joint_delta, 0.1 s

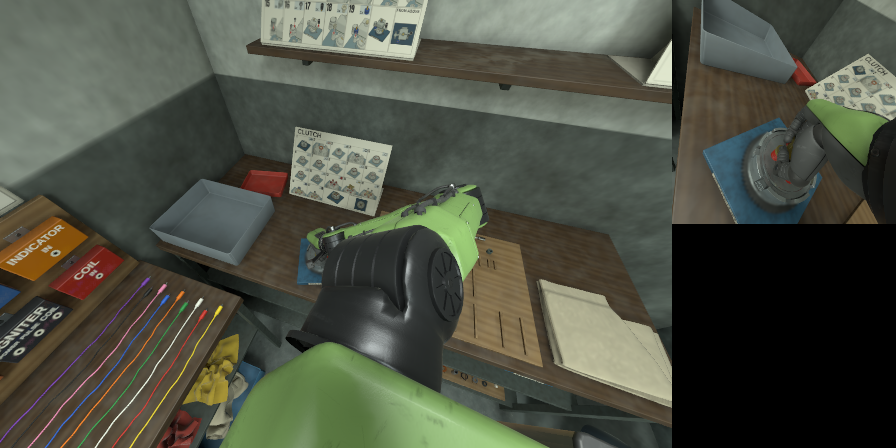R joints -43 59 122 -57 86, 301 -407 93, 2 -2 -100, 81 -58 3, 5, tips 18 33 106, 18 62 108, 6 43 74, -10 40 66. Torso joints 869. Base. Head -66 52. Camera 80 -69 767, 25 -56 -79, -91 -41 0

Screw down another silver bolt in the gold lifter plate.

R465552485580496501t500499500i501500500m500500500r500500500
